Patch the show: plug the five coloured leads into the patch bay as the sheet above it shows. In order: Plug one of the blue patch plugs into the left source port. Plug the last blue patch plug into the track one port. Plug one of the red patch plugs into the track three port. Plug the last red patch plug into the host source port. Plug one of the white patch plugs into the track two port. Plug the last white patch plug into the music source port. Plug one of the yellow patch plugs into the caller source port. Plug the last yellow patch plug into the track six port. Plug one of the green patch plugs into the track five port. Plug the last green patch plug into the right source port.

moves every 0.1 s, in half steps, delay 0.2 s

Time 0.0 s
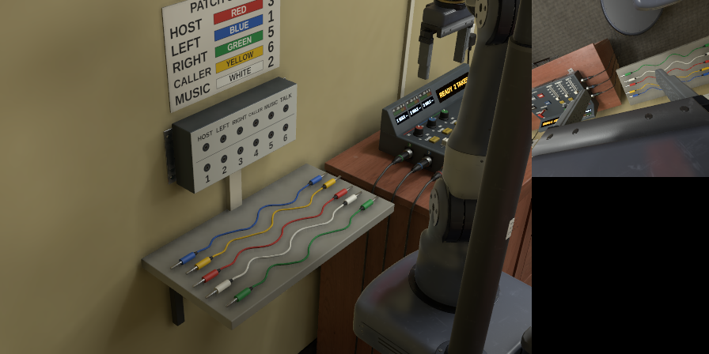C532 R588634565500600499427499432110e588575481

hold
R500504500
R500514500e500514500
R500526500e500530500
R500538500e500540500
R500546500e500540500
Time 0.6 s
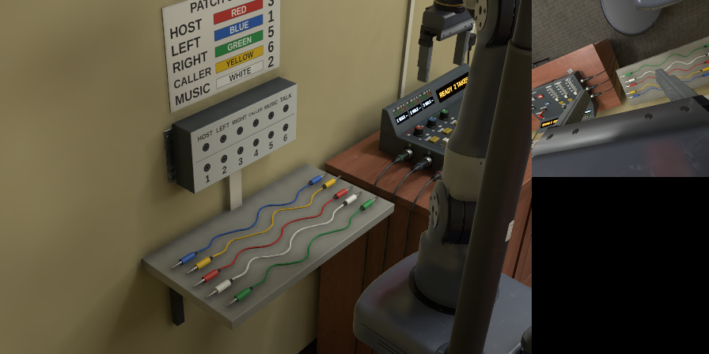C532 R588637565500600499427499432110e588576481

R500552500e500540500
R500546502e500540500
R500540500e500540500
R500538500e500540500
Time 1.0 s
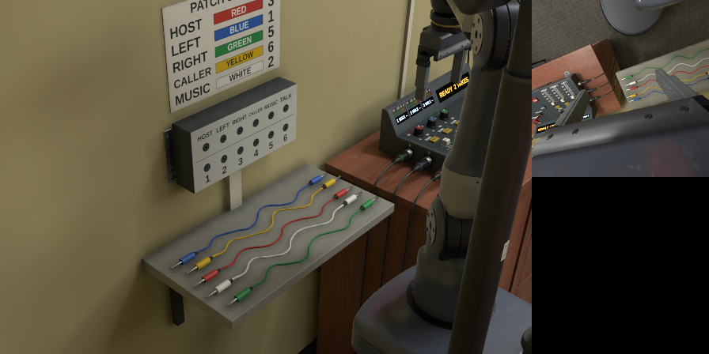C532 R588647565500600499427499432110e588584481

R500540500e500540500
R502536500e500540500
R502538500e500540500
R500540500e500542500
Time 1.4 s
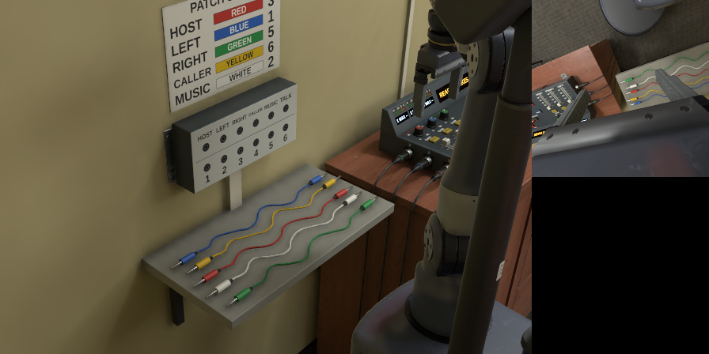C532 R588656565500600499427499431110e588593481

R500542500e500542500
R500540500e500540500
R500538500e500540500
R500532500e500540500
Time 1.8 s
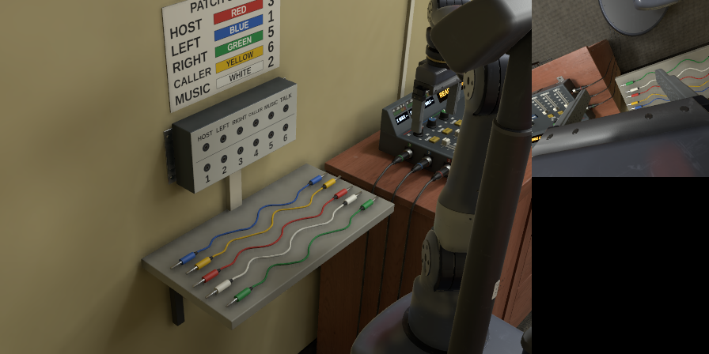C532 R588665565500600499427499431110e588602481

R500520500e500536500
R500508502
hold
hold
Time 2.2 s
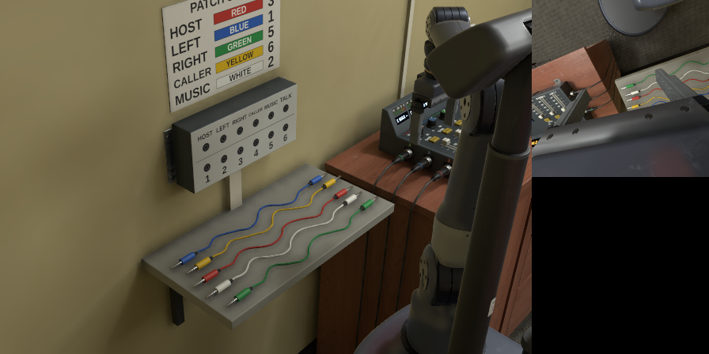C532 R588671565500600499427499432110e588611481

hold
hold
R487516513506510504460
R472534530511522511460
R456552547517534515460
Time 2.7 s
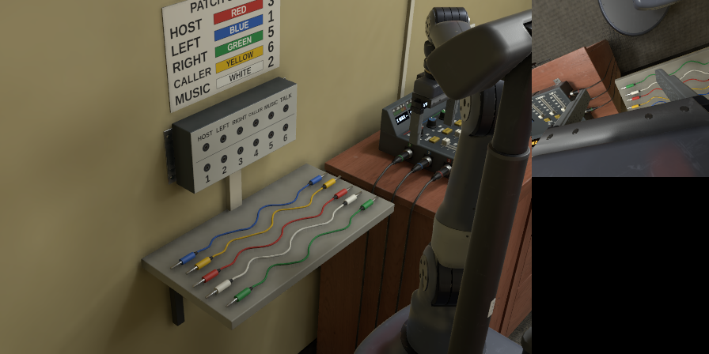C532 R588671565500600499427499431110e588611481

R445566560525544518460
R439574566531550518460
R437576566533552516460
R435576567535550513460
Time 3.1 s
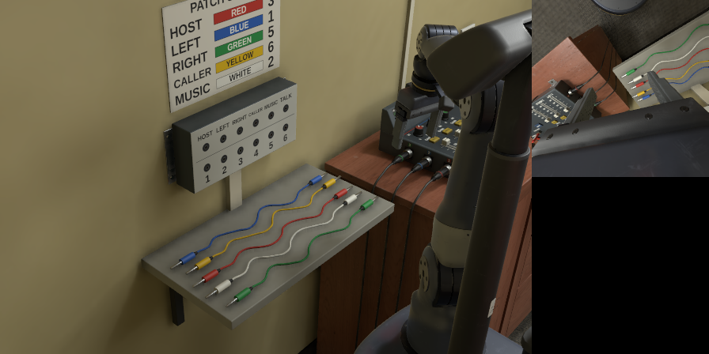C532 R579681574491599513413499451082e589611484

R437574566535550509464
R442566558534544506500
R450554548530536504500
R453548545528532502500
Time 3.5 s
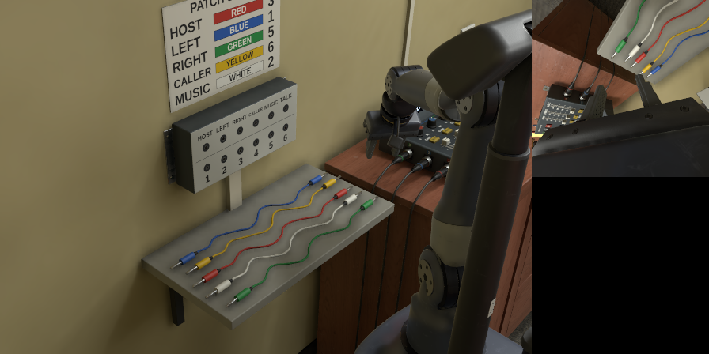C532 R566698589493591540401498487046e589611490

R453548543526530500500
R455548541524528500500
R457548541524530500500
R452552547526534498500
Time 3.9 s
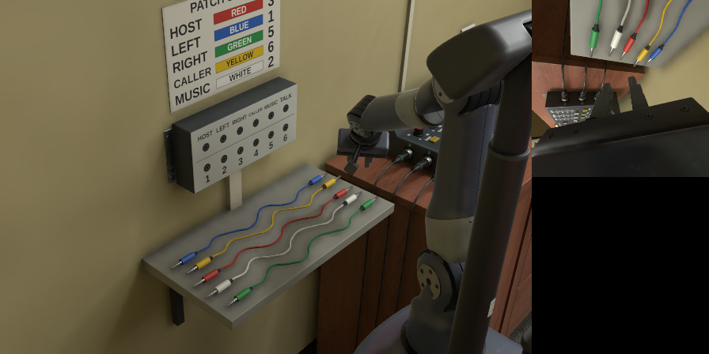C532 R555710598505581558401498512028e582612504

R444558552527540494500
R448552548523540494500
R461540537514536497500
R480522521506522500500
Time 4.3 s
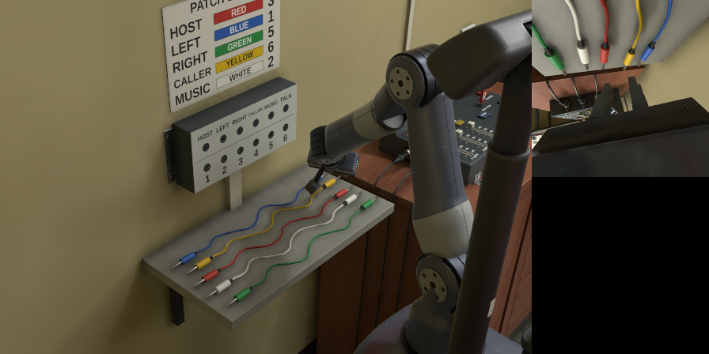C532 R544721609524569568407496537028e565619522

R493508508
hold
R502500498500500500500
hold
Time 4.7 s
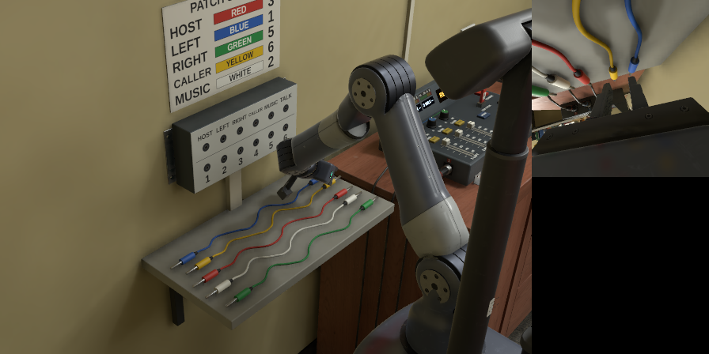C532 R538727614537564567415495552028e554627531

hold
R498506506
R493516516
R482518525
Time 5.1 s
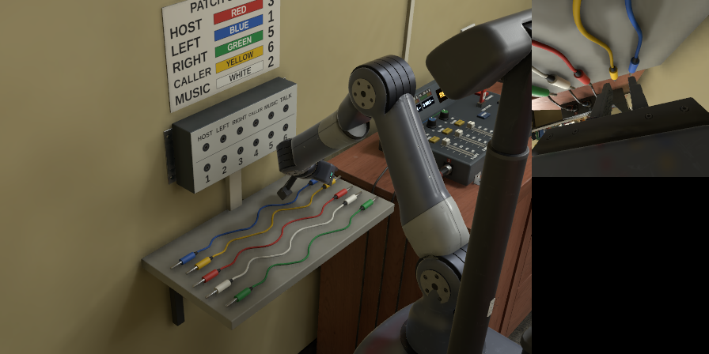C532 R539727614537564567415495552028e554627531

R474512530
R478516520
R491522507500500500500
R498518500
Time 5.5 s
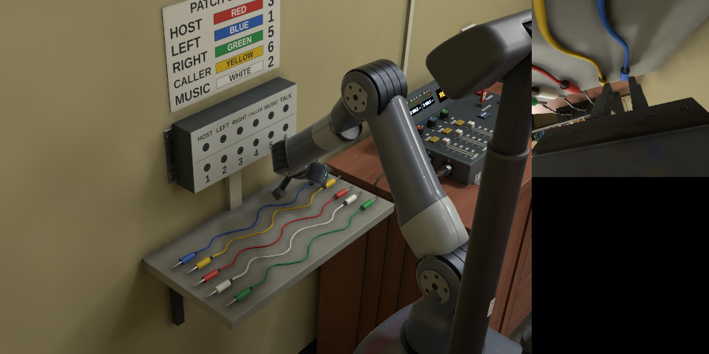C532 R535731619537564567415495552028e551631535

hold
hold
R500500500500500500472
hold
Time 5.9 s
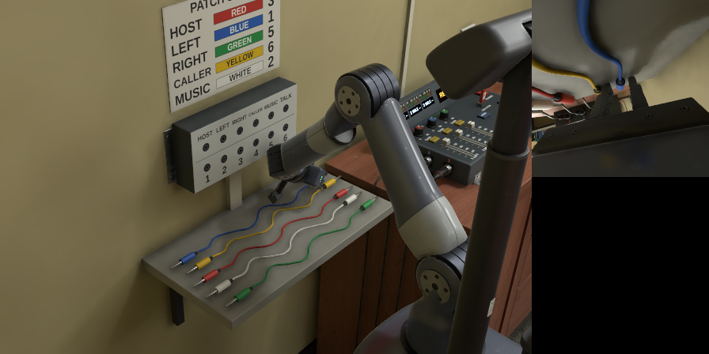C532 R533734620537564567415495552028e549634537

hold
R502500500
hold
hold
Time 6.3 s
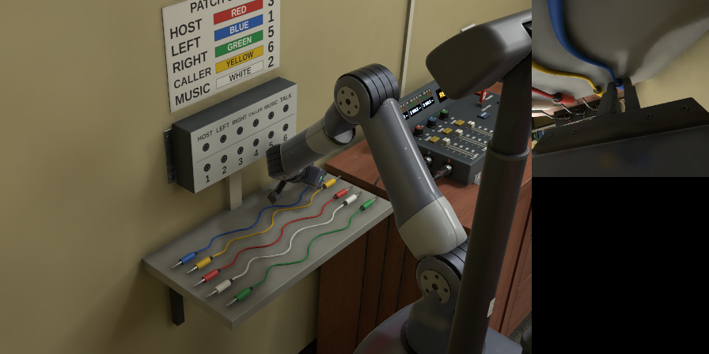C532 R533734620538564567415495552013e549634538

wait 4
R502496500
R502484500
R503474492500496502500
R508476471500486502500
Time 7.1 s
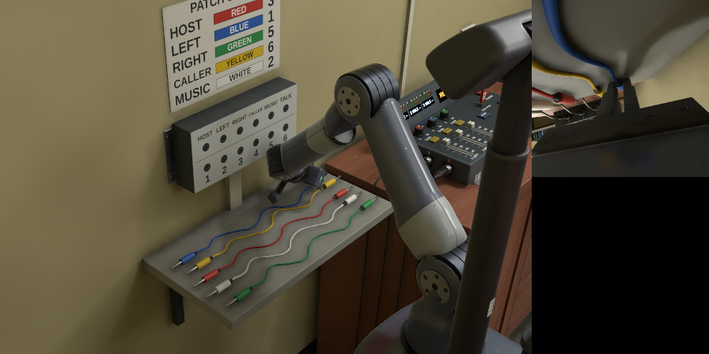C532 R533734620538564567415495552012e549634537

R506478446500472500500
R482468420498460498500
R457456407498454498500
R441442405498450498500
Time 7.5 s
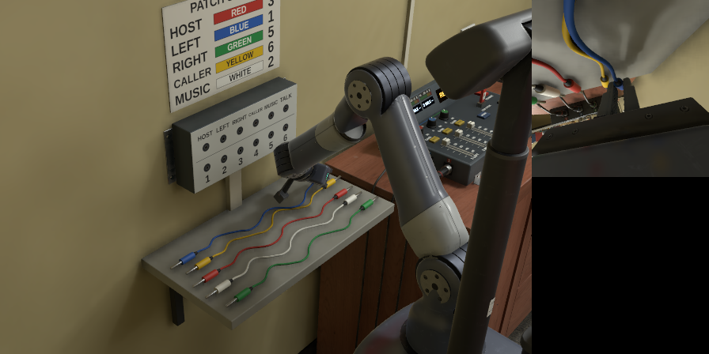C532 R534729614529564571410495542012e554627531

R432432413498448498500
R430424419500448498500
R432420423500446498500
R431414425500444498500
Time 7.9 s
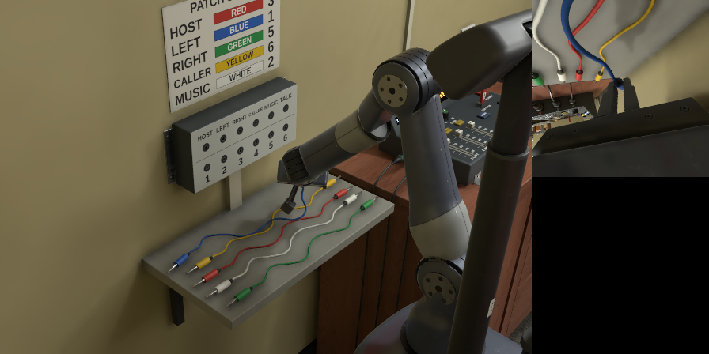C532 R522717594503564576400497507012e564617512

R435414427500446498500
R435412427500446498500
R435410429500448498500
R437410431500450498500
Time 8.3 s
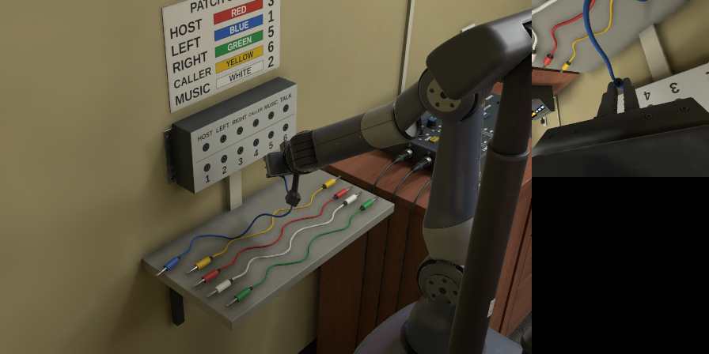C532 R508700577474564572406499467012e579611497

R442416438500454500500
R455436455500464500500
R470458474500478500500
R485478489500490500500
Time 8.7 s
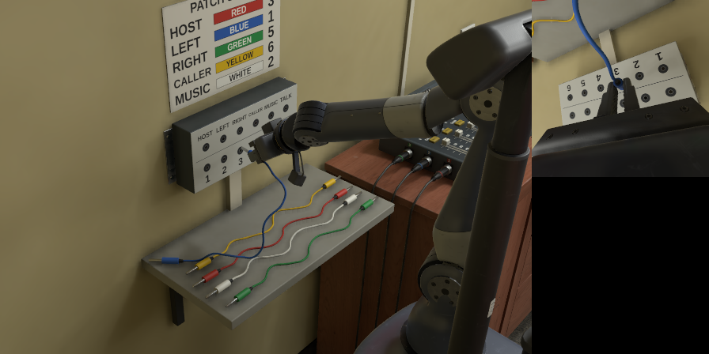C532 R495681562450565558424500435012e592611489

hold
hold
hold
hold
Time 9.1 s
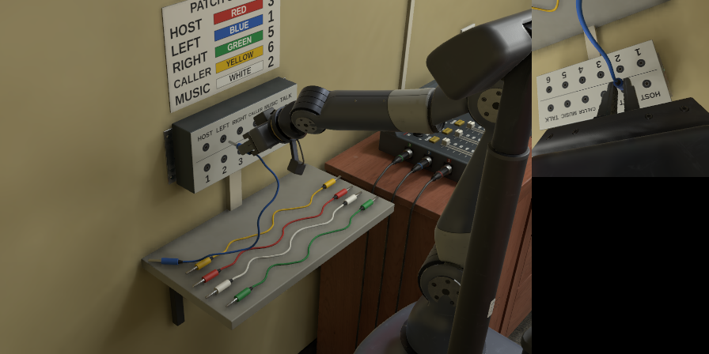C532 R491676558445565553431500428012e593611488

hold
R502500502
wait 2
R493500512500498502500
R482502521
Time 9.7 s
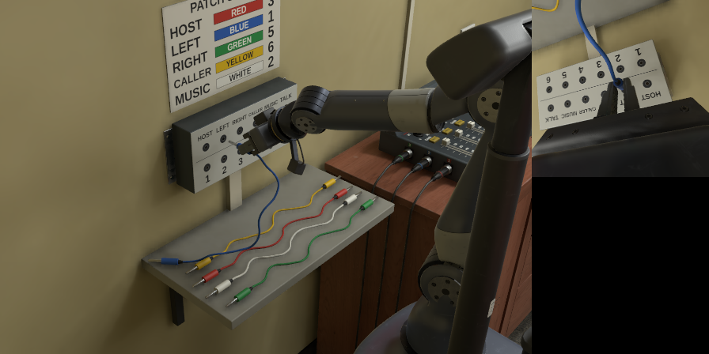C532 R491676558445565553431500428012e593611488

R478502524500498502500
R478502522
R478498524
R476500526
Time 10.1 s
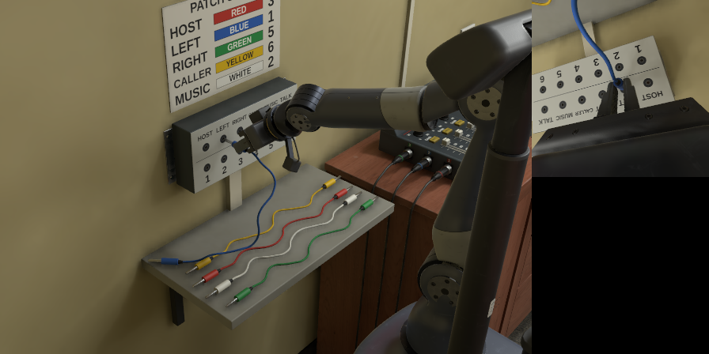C532 R488676562444565552432500427012e589611490

R474500526
R474500526
R478500522
R487500515
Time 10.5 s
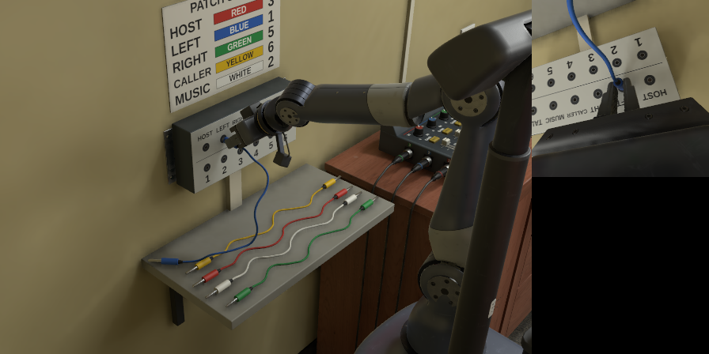C532 R483676566444565551432499427012e584611494

R491500509
R496500506
R498500504
hold
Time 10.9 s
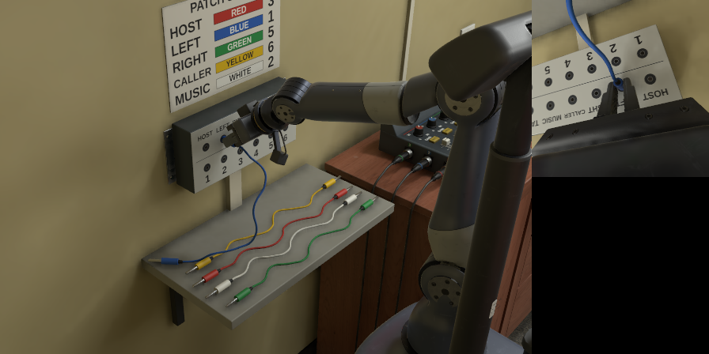C532 R482676567444566551432499427012e582611495

hold
hold
R498500506502500502512
hold
hold
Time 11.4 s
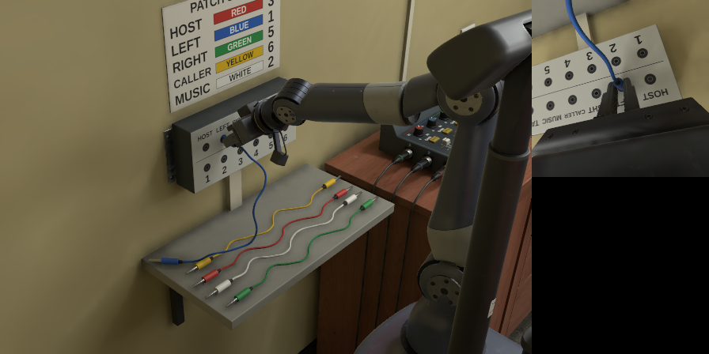C532 R482676567444565551432499427012e583611494

R500498500
hold
hold
hold
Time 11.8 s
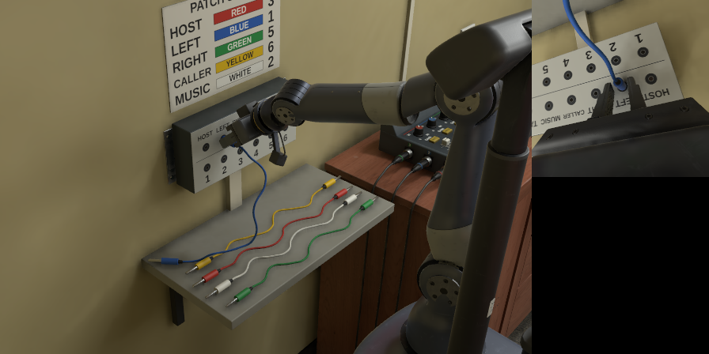C532 R482676567444564552432500427024e583611495

hold
R508490495
R517474485
R516468467496490496500
R504478444491476487500
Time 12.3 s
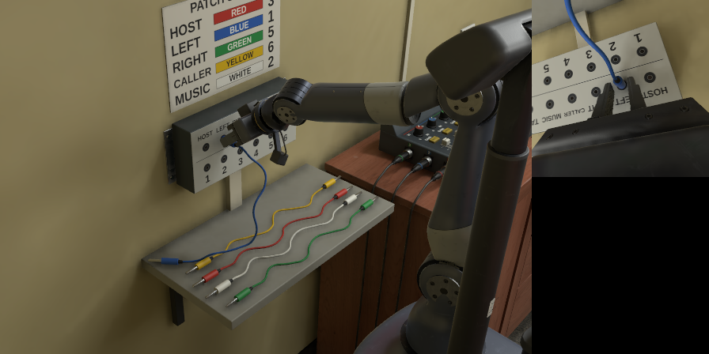C532 R483675566443564552432499427024e583611494

R483508429487468481500
R461550427487464481500
R447584436489466481500
R442596446491470483500
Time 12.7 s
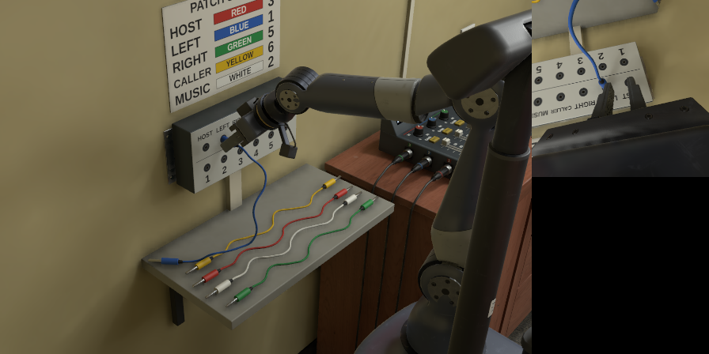C532 R482674554442573537446500416024e588611491

R441598454491472483500
R443600462493474483500
R442604466493476483500
R442604470495478484500
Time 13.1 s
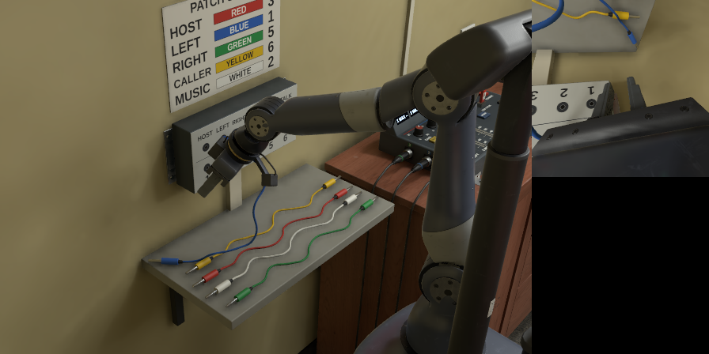C532 R469694542446582519467500406024e574612498

R447598478497478486500
R453594488497480488500
R464582499499484492500
R475564506498488496500
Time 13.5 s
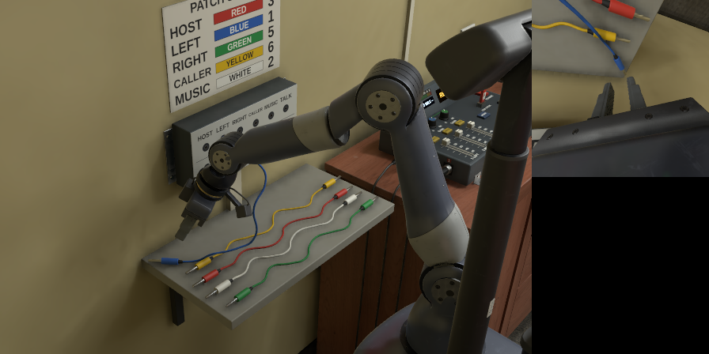C532 R457717536454589508483501401024e553619505

R487540507500492500500
R496516506
hold
hold
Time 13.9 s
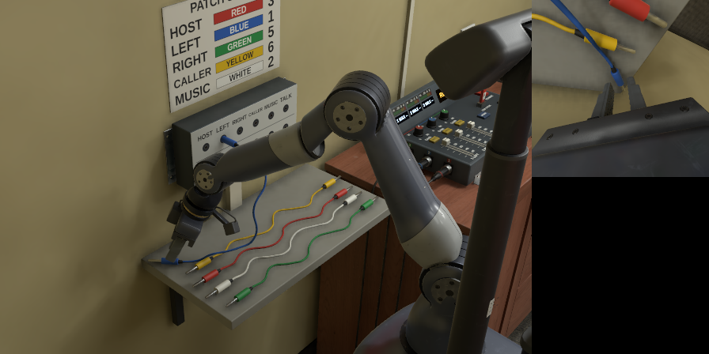C532 R451729537457590504491500400024e541626510

hold
hold
hold
R504496498
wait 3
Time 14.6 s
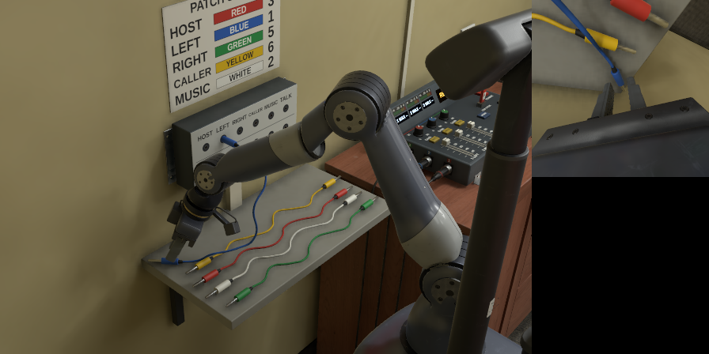C532 R452729537456590504491501400024e541626510

R500512502
R498524506500498500500
R500526506
R502522502
hold
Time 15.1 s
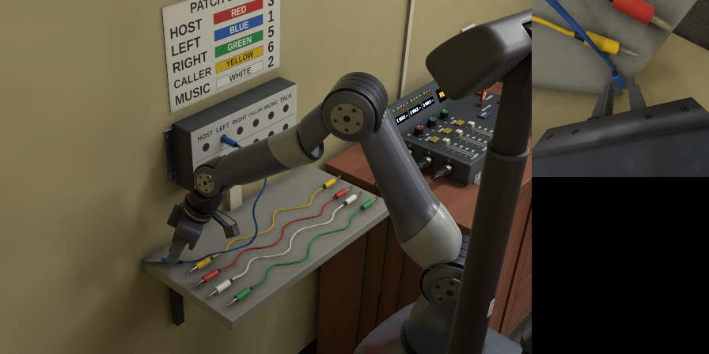C532 R451732537457590504492501400024e539627511

R502504498
R502498500
hold
R502498500500500500475
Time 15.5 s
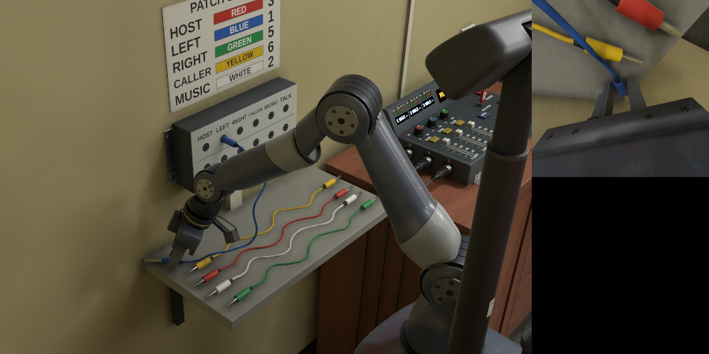C532 R451735538456590504492501400024e538629511

hold
hold
hold
hold
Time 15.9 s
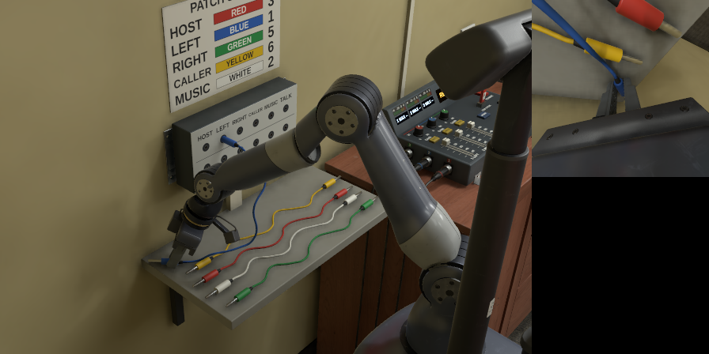C532 R451735538457590504492501400014e538629511

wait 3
R502496500
R506480496500502500500
R513458491500508500500
R529428490500518500500
R543404493500524502500
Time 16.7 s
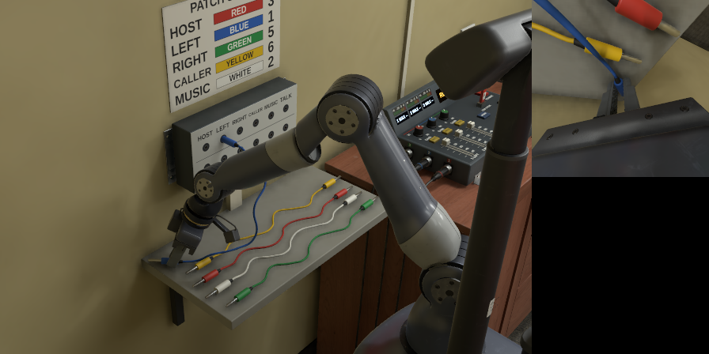C532 R452734537457590504491501400013e539628511

R550388502500528502500
R553382512500528500500
R555382518500530500500
R559382518500534500500
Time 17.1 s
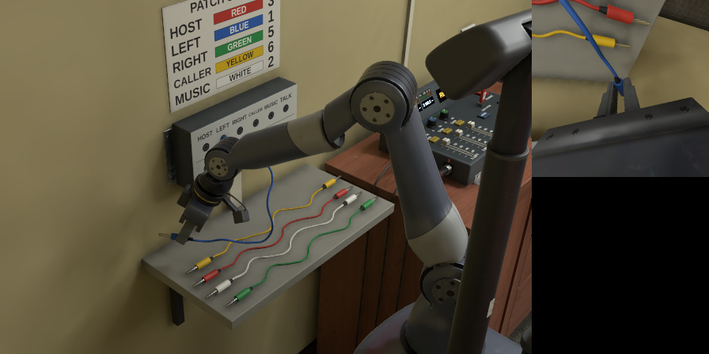C532 R459714536457589512475500403013e553619504

R565384521500538500500
R567392521500542502500
R563412523500540502500
R555444522500534500500
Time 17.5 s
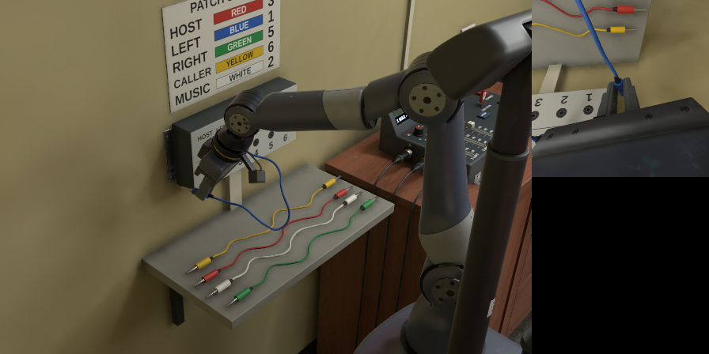C532 R472689540461589522452500412013e570613498

R536506527500520498500
R518556529
R502570528500502500500
R492552523
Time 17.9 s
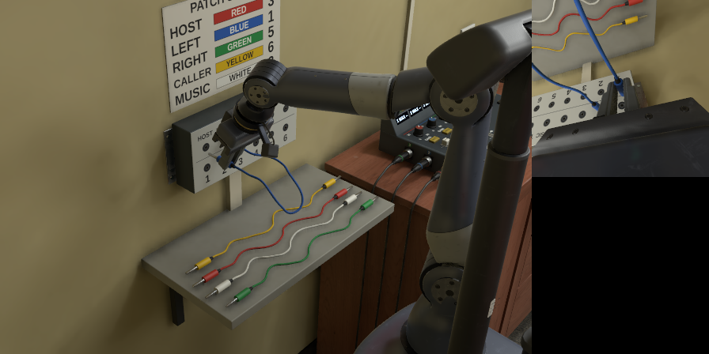C532 R483678545467589531432500426013e579611495

R493526514
R498508504
hold
hold
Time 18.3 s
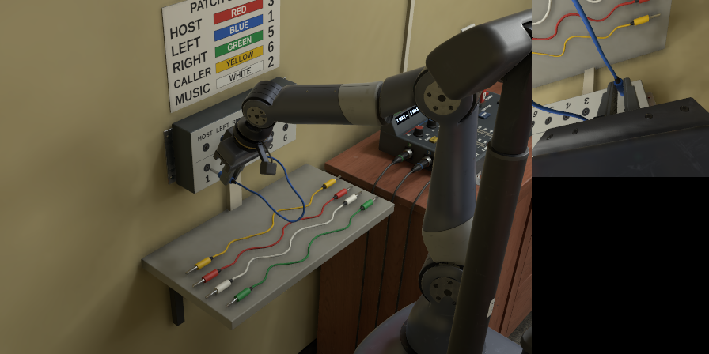C532 R482690550467589531432500427013e574612498

R498496504
R491496509
R487498515
R482500521
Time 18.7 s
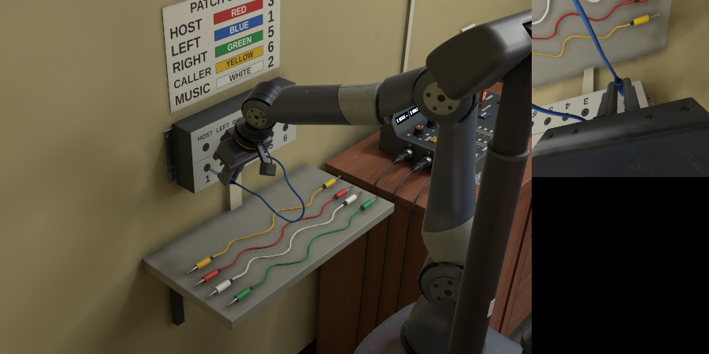C532 R482690550467589531432500427013e574612498

R476498524
R474498526500500500500
R472498528
R472498528
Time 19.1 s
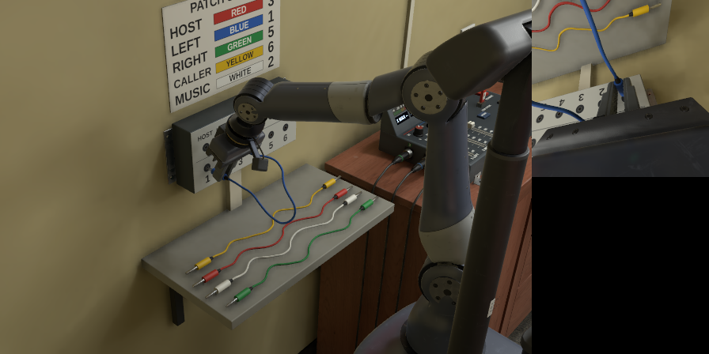C532 R478690554467589531432500427013e569613500

R476500524
R487500515
R491500509
R496500506
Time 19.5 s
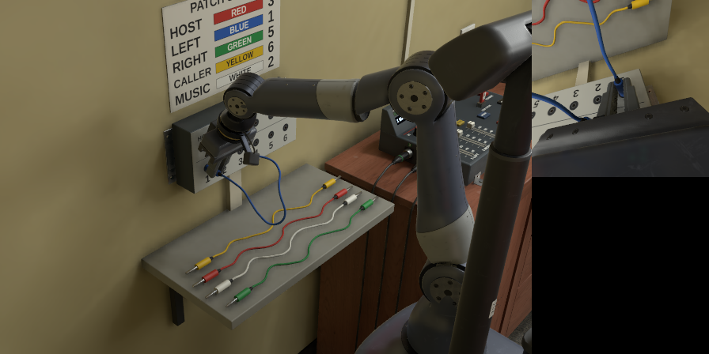C532 R475689557469590529432500427013e565614503

R498500504
hold
hold
R496500506502500502512
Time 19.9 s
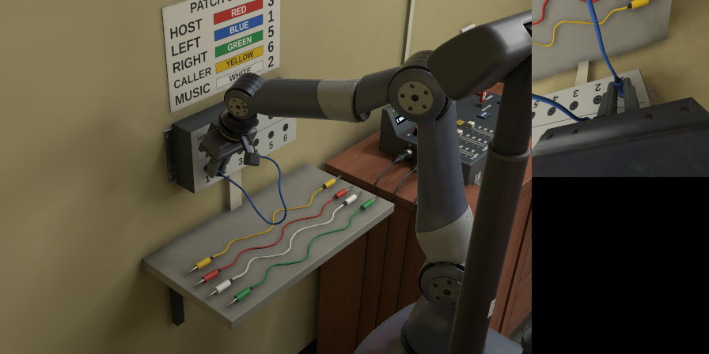C532 R475690557468590530432500427013e566614503

hold
R500500502
hold
hold
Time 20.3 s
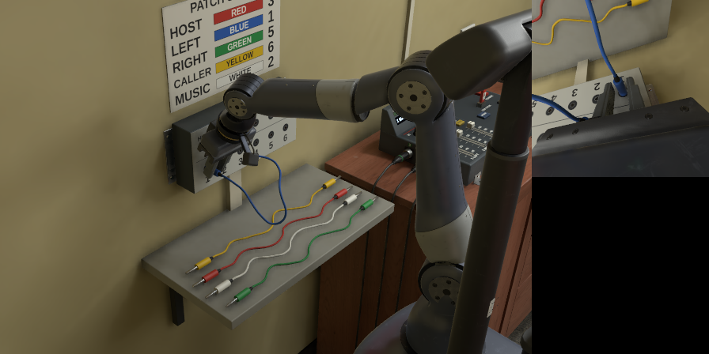C532 R474690558468590530432500427025e565614503

hold
hold
hold
R506488496
R513466491
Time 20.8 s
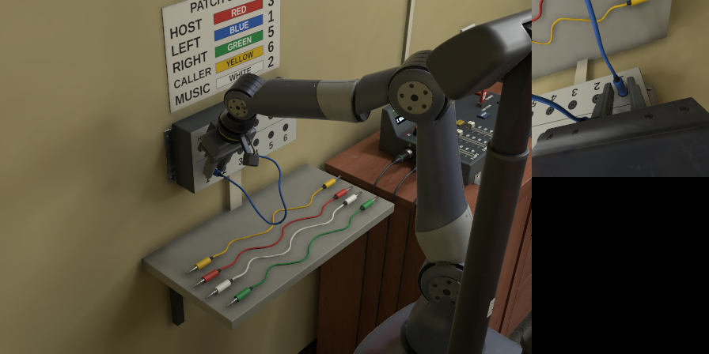C532 R474690557468590531432500427025e566614503

R519442483
R526422478
R541420485500504500500
R564432499500512500500
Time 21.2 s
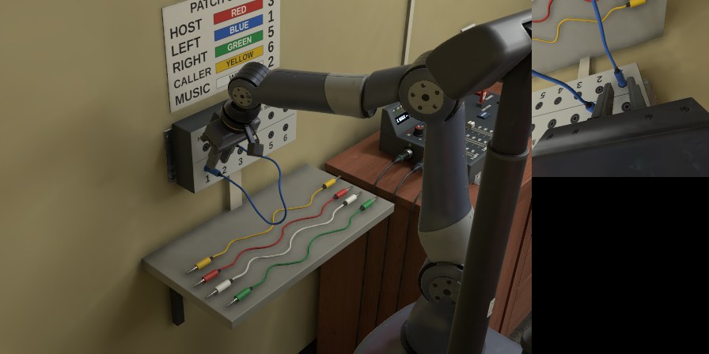C532 R477681555468590531432500427025e569613501

R587462520500524500500
R601498542500532500500
R608526556500540500500
R606544562500546500500
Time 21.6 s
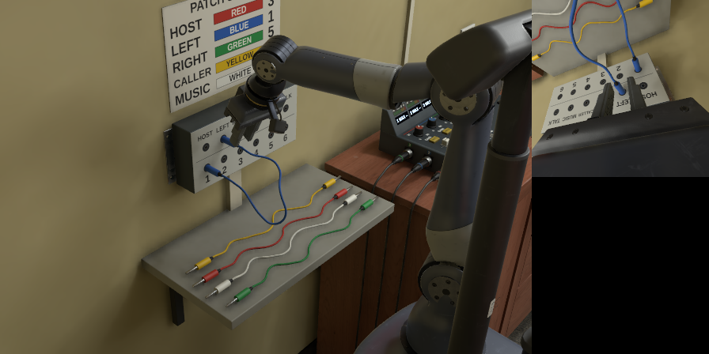C532 R492669556471589534423500436025e580611495

R596560563498552500500
R583572564498556498500
R572584563500556498500
R564590563500558500500
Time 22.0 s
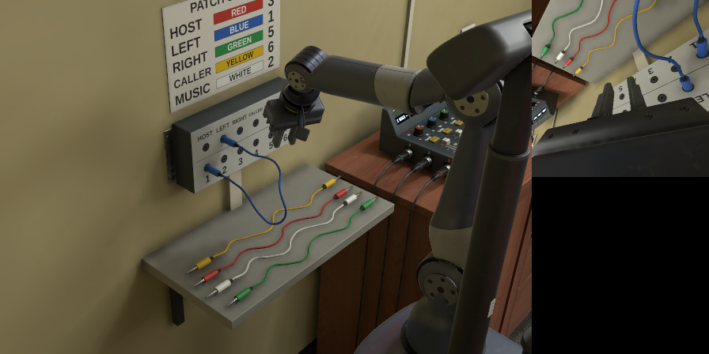C532 R513680570485590541406499467025e586611493

R563594565500560500500
R563592565500560498500
R563588565500558500500
R565586565500556500500
